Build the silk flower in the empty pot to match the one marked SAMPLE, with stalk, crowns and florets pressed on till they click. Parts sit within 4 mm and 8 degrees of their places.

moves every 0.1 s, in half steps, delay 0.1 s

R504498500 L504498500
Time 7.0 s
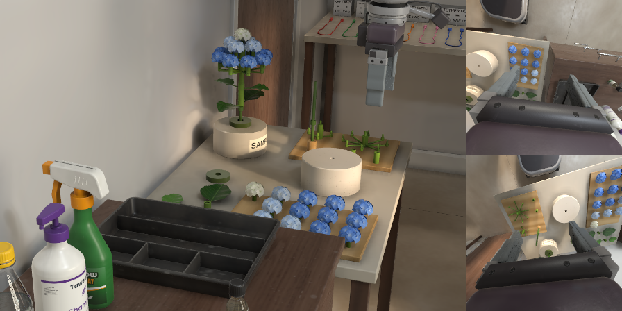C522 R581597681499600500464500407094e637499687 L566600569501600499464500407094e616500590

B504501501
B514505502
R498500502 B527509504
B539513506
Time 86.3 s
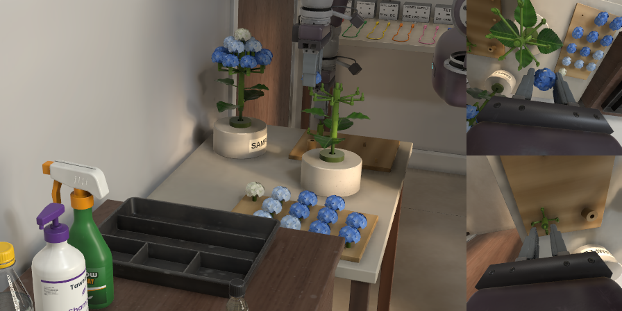C522 R560665736500600500469500405026e583543722 L544616654499600500469499405039e580508623

L514480558
R500498498 L508498539
L504512519
L502516504
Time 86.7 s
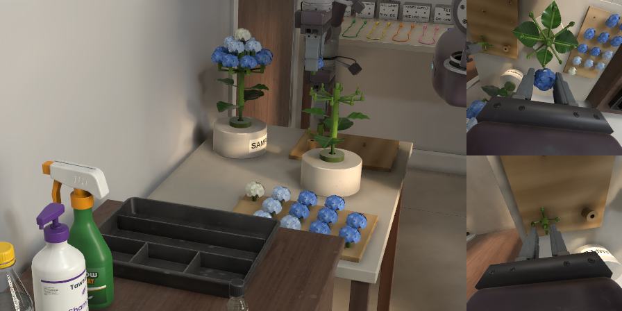C522 R560665736500600500469500405026e583543722 L546613665500600500469500405039e582509629

L502508498
hold
hold
hold
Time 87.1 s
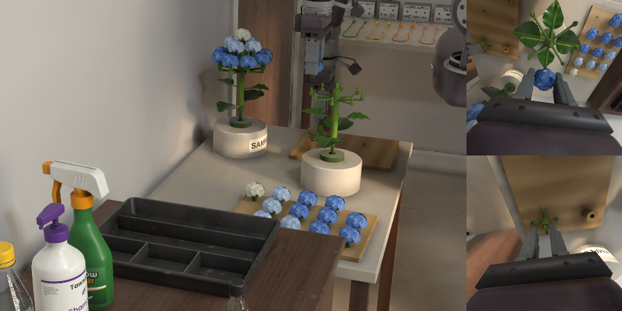C522 R560665736500600500469500405026e583543722 L546615666500600500469500405039e581510630

L498508498502500500500
L496518498504498498500
L498522498
L500520496502500500500
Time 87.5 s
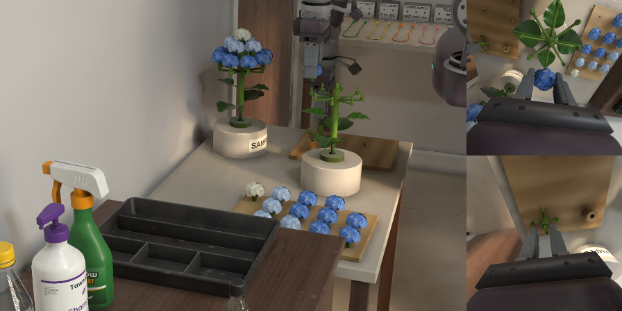C522 R560665736500600500469500405026e583543722 L545618666501600502470502405039e580511630

L502518498
L502516498
hold
hold
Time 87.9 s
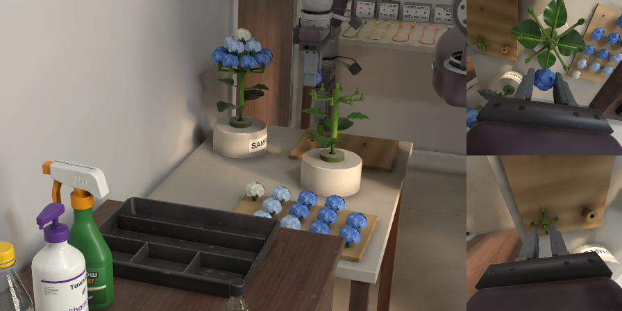C522 R560665736500600500469500405026e583543722 L546622666501600502470502405039e579513632

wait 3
L498500496
hold
hold
L500504498
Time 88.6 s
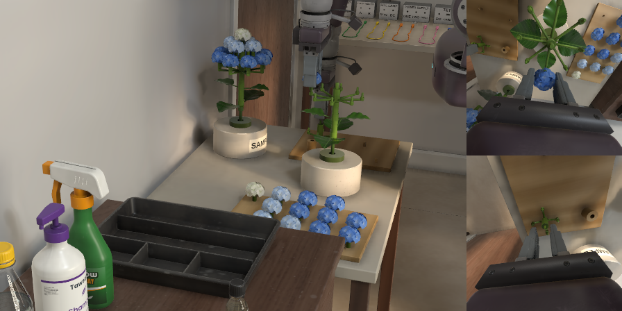C522 R560665736500600500469500405026e583543722 L545622666501600503470503405039e578514632

L500510498
L500516496
L500518496
L500518496
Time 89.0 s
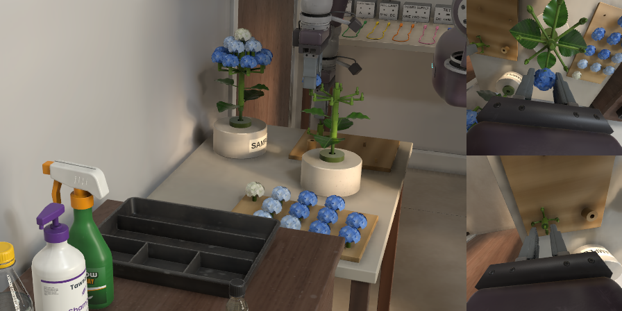C522 R560665736500600500469500405026e583543722 L545623666501600503470503405039e578514632

hold
L500508496
L500500496
L500500496
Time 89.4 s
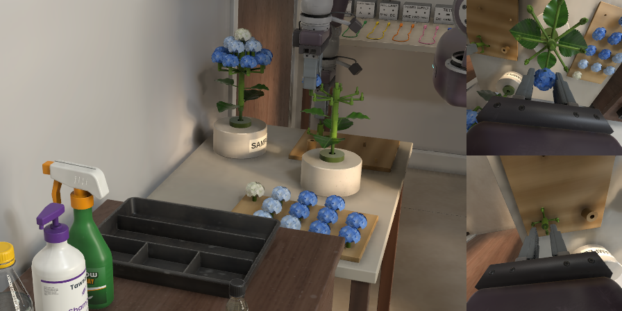C522 R561665736500600500469500405026e583543722 L545624666500600503470503405039e578514632

hold
hold
L502498498500500500500
hold
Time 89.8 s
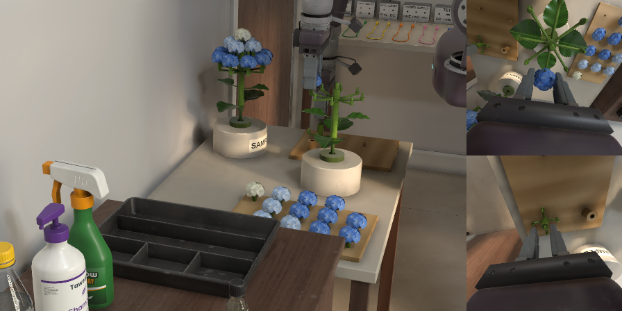C522 R560665736500600500469500405026e583543722 L546624666501600503470503405039e578514632

hold
hold
L500498498500500500515
hold
hold
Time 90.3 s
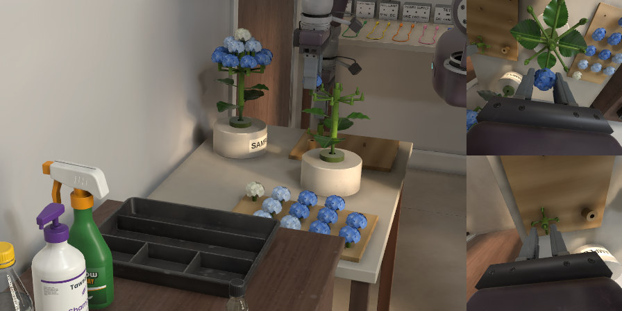C522 R560665736500600500469500405026e583543722 L546624666501600503470503405041e578514632

hold
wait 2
L502492496
L500472496
L500454496
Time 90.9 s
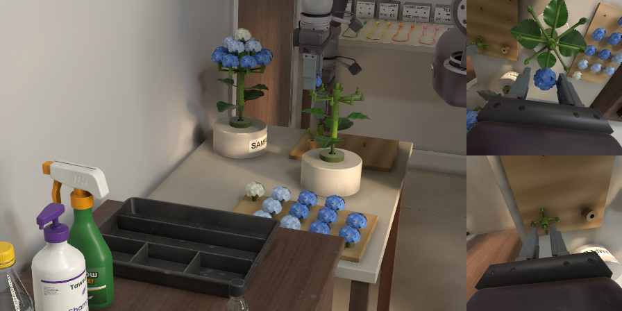C522 R560665736500600500469500405026e583543722 L546623666501600503470503405054e578514632

L500442496
L503442492
L506456482498500500500
L507470473
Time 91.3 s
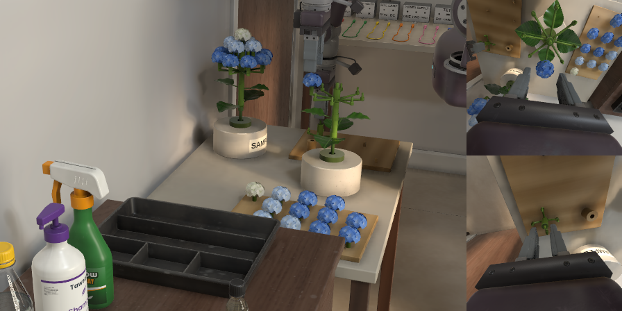C522 R560665736500600500469500405026e583543722 L546612665501600503470503405054e582508627

L510486461498500500500
L515506445498502500500
L519524426496502502500
L523542408
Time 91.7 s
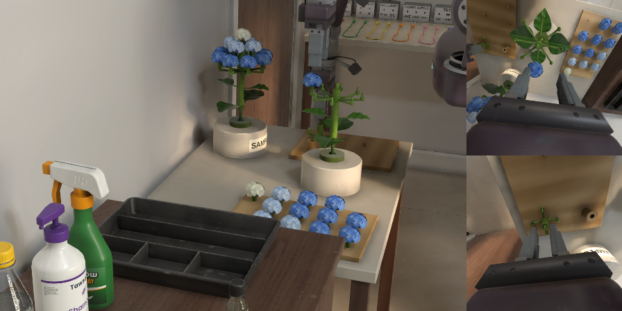C522 R560665736500600500469500405026e583543722 L548609657500600502469502405054e585504622

L526556400
L528566396498502500500
L528570398
L526570402498502502500
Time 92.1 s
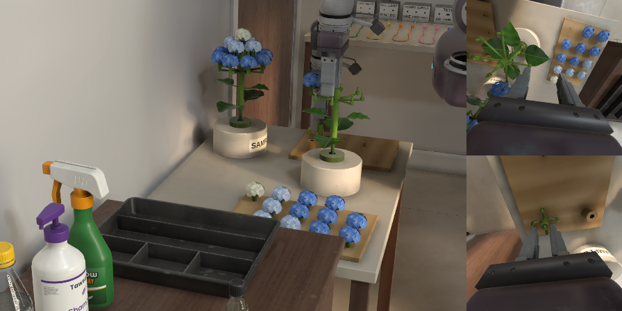C522 R560665736500600500469500405026e583543722 L553621636500600501468501405054e584504616

L526574402
L526576404498502502500
L525580408
L525582414e434570459
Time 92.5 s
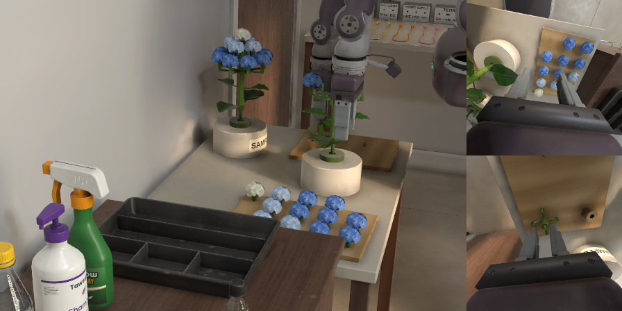C522 R560665736500600500469500405026e583543722 L559637615500600501467501406054e575513609

L522584424498502500500e432578455
L514584439
L512580459
L508574479
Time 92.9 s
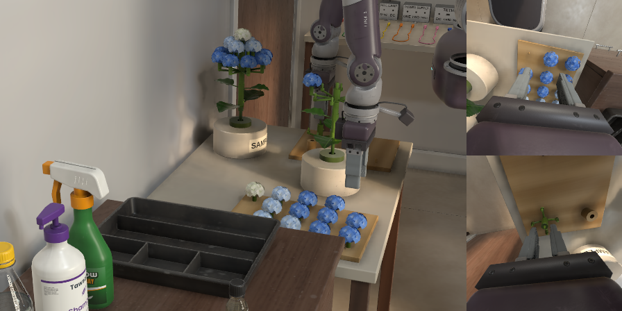C522 R560665736500600500469500405026e583543722 L564656599501600500466501406054e561530599

L505572490
L502564496
L502550500
L500530500
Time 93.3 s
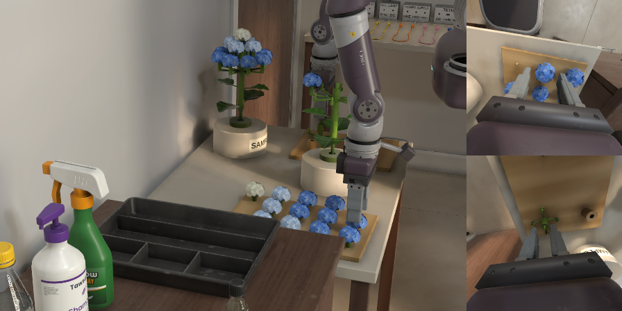C522 R560665736500600500469500405026e583543722 L565672596501600500466500406054e555546597

L500512500
L502502500
hold
hold
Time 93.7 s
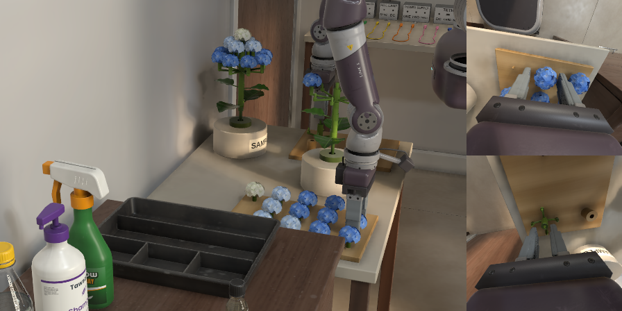C522 R560665736500600500469500405026e583543722 L565677596500600500466500406054e554551598

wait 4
L500500498
L500500496
L500498498
hold
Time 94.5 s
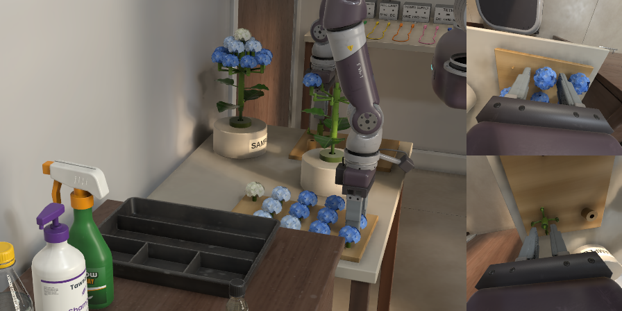C522 R560665736500600500469500405026e583543722 L564677596500600500466500406054e554551597

hold
hold
L502498498500500500460
L502498498500500500460
L500500498500500502460
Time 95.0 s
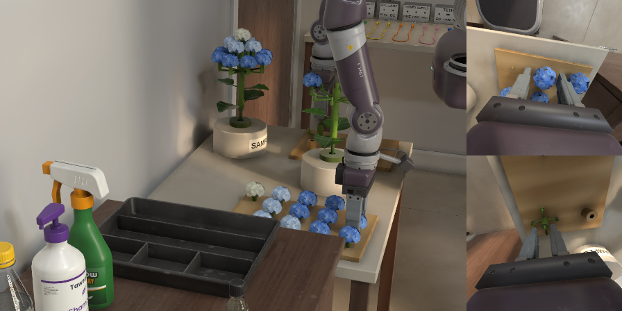C522 R560665736500600500469500405026e583543722 L564676596500600500466500406040e554551597

L500500500500500502490
L500500498500500500490
L500498498500500500490
hold
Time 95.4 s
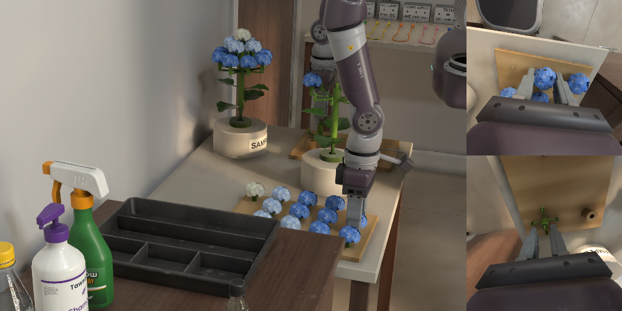C522 R560665736500600500469500405026e583543722 L564677596500600500466500406039e554551597

hold
L500488500
L500468500
L502448500
L502436500
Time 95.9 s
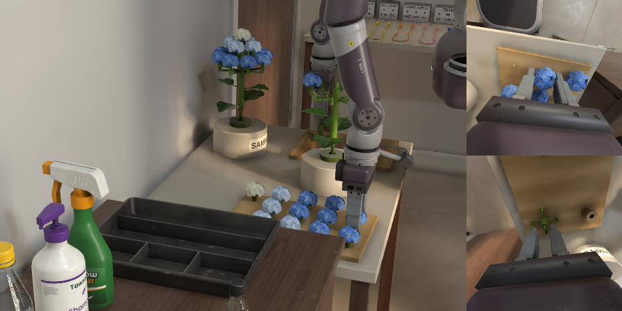C522 R560665736500600500469500405026e583543722 L564673596500600500466499406039e555547597

L501432506
L500436516
L497436534
L492428558
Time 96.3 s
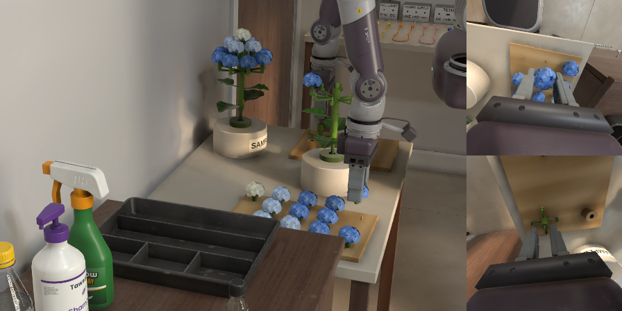C522 R560665736500600500469500405026e583543722 L564659598499600499466499406039e560533599

Re502500500 L488422577502498498500e540424558
L489420589
L493420594502498498500e568434545
L501420595
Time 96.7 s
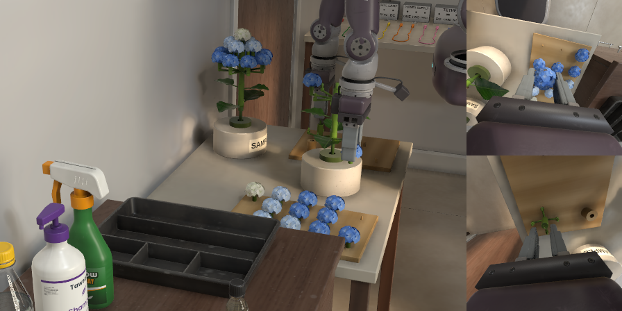C522 R560665736500600500469500405026e583543722 L561643613499600500467500406039e569516612

L511418596500498500500
L523420597502496498500
L531422594
L539426590502498496500
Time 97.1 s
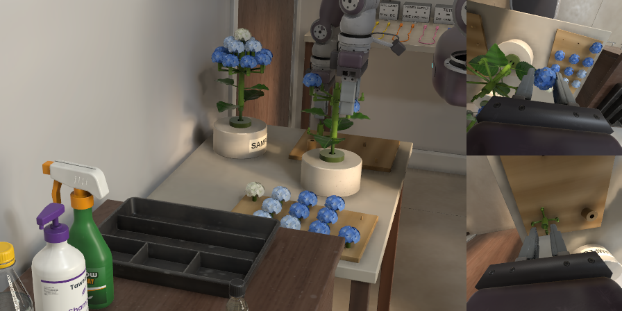C522 R560665736500600500469500405026e583543722 L563625634498600499469498405039e586504618

L540440578
L536456566
L527478549
L519498532502498498500
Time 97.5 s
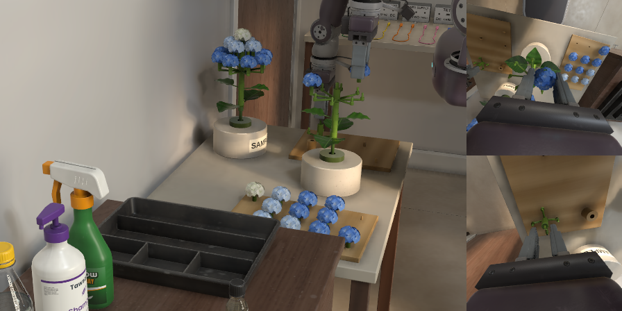C522 R560665736500600500469500405026e583543722 L570612652499600499470499405039e596499620

L512514519
L507524509
L504520502
L502508498
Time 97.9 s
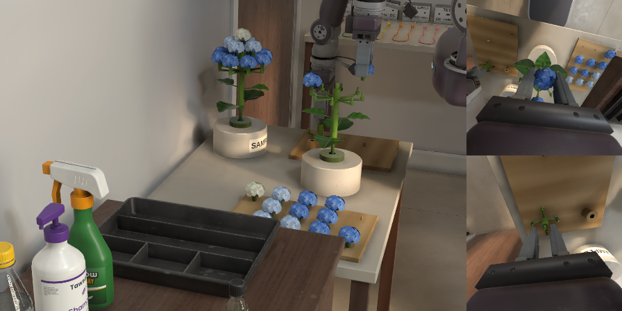C522 R560665736500600500469500405026e583543722 L572615657500600500470500404039e596500624

hold
hold
hold
hold
L502508498
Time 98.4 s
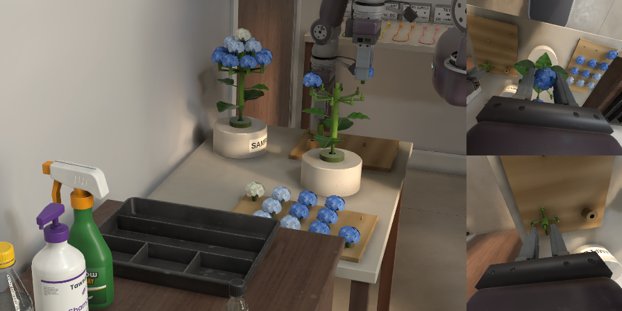C522 R560665736500600500469500405026e583543722 L573616657500600500470500404039e595501625

L504518498
L502520498
L500520498
L502518498
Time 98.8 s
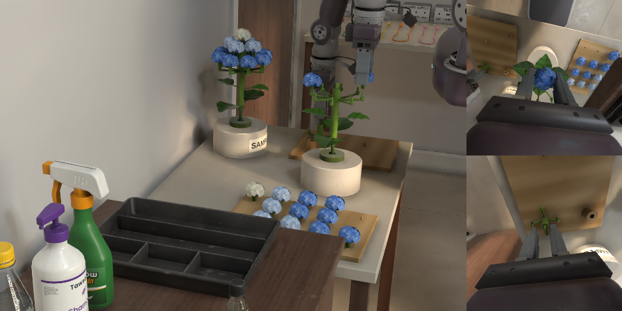C522 R560665736500600500469500405026e583543722 L573619657500600500470500404039e594503627

L502514498
L502508498
hold
L500500498
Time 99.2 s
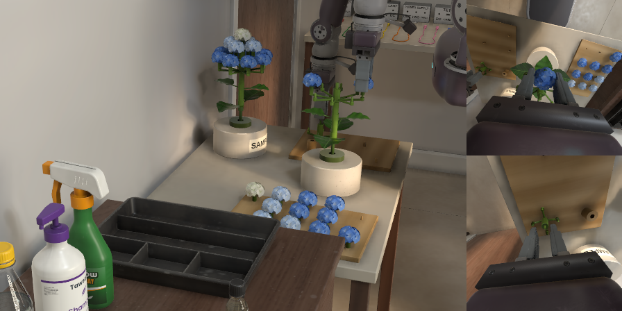C522 R560665736500600500469500405026e583543722 L573622657500600500470500404039e593505629

hold
hold
L500502498
L500508498
L500514498
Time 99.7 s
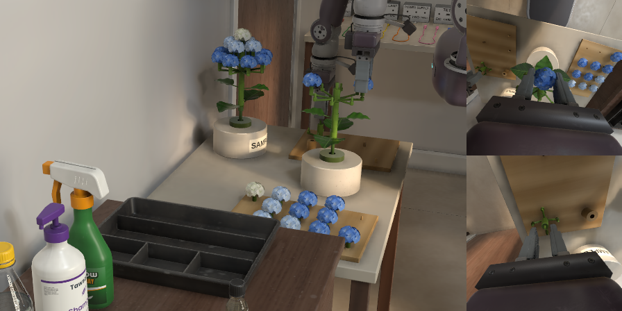C522 R560665736500600500469500405026e583543722 L573623657500600500470500404039e593505629

L500518496
L500518496
hold
L498508496
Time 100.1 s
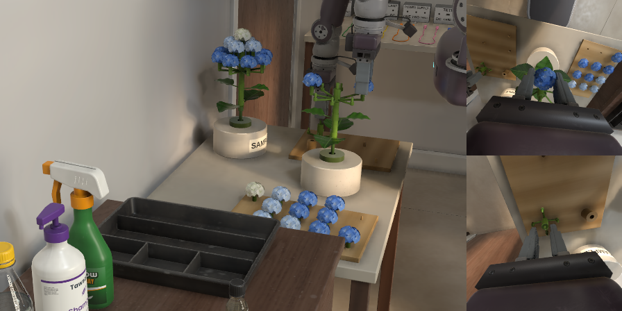C522 R561665736500600500469500405026e583543722 L573624657500600501470501404039e592506630

L498498496
hold
L500498496
hold
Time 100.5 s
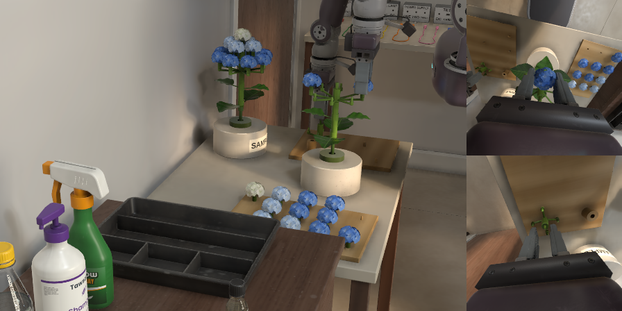C522 R560665736500600500469500405026e583543722 L573624657500600501470501405039e592506629

hold
L500498496498500502515
hold
hold
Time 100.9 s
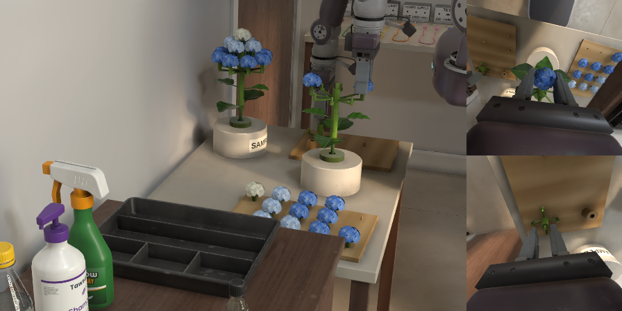C522 R560665736500600500469500405026e583543722 L573624657500600500470500405052e592505629

L502498498500500500500
L502498498
hold
L500494498
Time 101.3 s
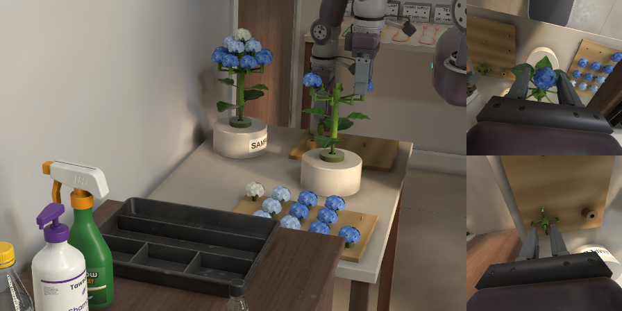C522 R560665736500600500469500405026e583543722 L573623657500600500470500405054e592505629

L500478498
L502460498
L502450496
L499452494
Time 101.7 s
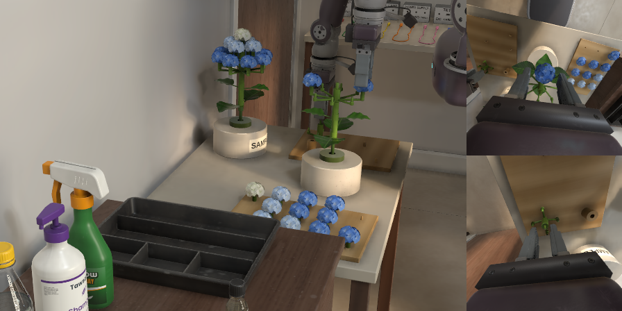C522 R560665736500600500469500405026e583543722 L573617657499600500470500405054e594503627

L493462485
L488476475
L480494458
L472512439500502500500
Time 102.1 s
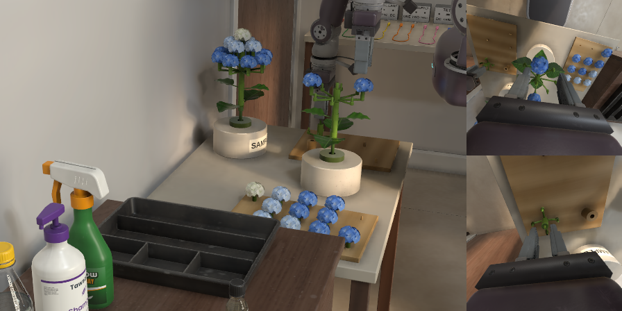C522 R560665736500600500469500405026e583543722 L571610653500600500470500405054e597498620

L464530420
L459546404
L458554395498502502500
L462556392
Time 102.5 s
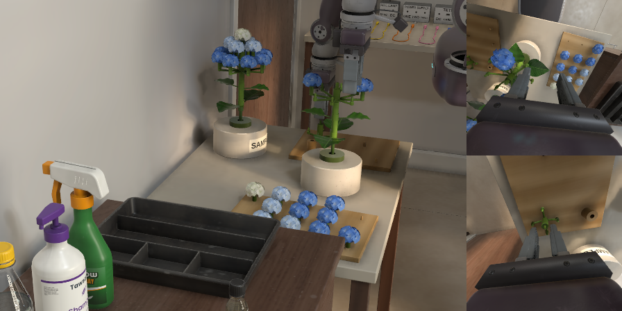C522 R560665736500600500469500405026e583543722 L563618635501600501469501405054e591500615

L473558391498502502500
L483558388
L491560385498502504500
L497560385498504504500
